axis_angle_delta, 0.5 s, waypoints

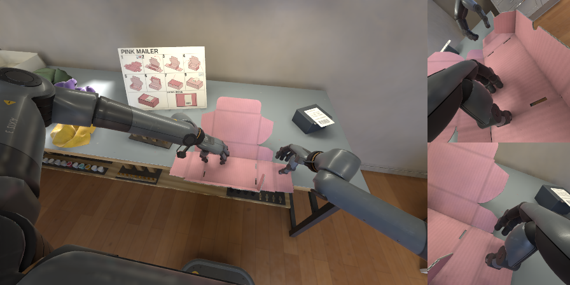R 521 -178 55, -1 37 -93, 100 2 0, 49, tips 17 14 123, 27 80 124, 6 80 124, -16 80 121. L 518 82 19, 7 0 -100, -16 99 -1, 48, tips 17 -15 123, 26 -79 125, 6 -80 125, -16 -80 121. Base. Head 10 50. Camera 123 13 609, 63 11 -77, 17 -98 0

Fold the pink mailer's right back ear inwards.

right position: 5.2 2.4 -1.5; rotation: 0.02 0.04 -1.00 0.5; gripper: 5.0; thumb: 0.0 -0.1 0.0; index: 0.0 0.1 0.0; ring: 0.0 0.0 0.0
left position: 0.0 0.2 -1.0; rotation: 0.92 0.38 0.04 1.0; gripper: 5.2; thumb: -0.1 0.1 0.0; index: 0.0 -0.5 0.0; middle: 0.0 0.0 0.0; ring: 0.0 0.0 0.0
base: 0.0 0.0 0.0
